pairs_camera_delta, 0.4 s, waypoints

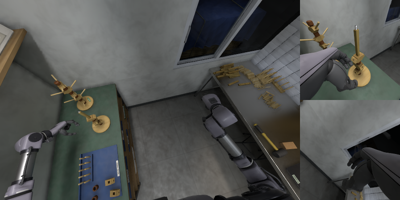R 371 20 676, 34 16 93, -27 -93 26, 43, tips 15 18 124, 23 76 125, 5 76 125, -11 40 66, -27 38 59. L -528 206 709, 43 42 80, 6 87 -48, 44, tips 15 -18 124, 23 -76 125, 5 -76 125, -11 -40 66, -27 -38 60. Base. Camera 985, 0 -44 -90

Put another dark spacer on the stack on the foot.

R: position x=+0 y=+0 z=+0 rotation rx=+0.0 ry=+0.1 rz=+0.0 grip=+1 thumb thumb_x=+0 thumb_y=+0 thumb_z=+0 index index_x=+0 index_y=+0 index_z=+0 ring ring_x=+0 ring_y=+1 ring_z=-1 little little_x=+0 little_y=+0 little_z=+0 | L: position x=+28 y=+125 z=-25 rotation rx=-2.9 ry=+12.2 rz=+23.3 thumb thumb_x=+0 thumb_y=+0 thumb_z=+0 index index_x=+0 index_y=+0 index_z=+0 middle middle_x=+0 middle_y=+0 middle_z=+0 ring ring_x=+0 ring_y=+0 ring_z=-1 little little_x=+0 little_y=+0 little_z=+0 | base forward=+0 left=+0 turn_left=+0.0
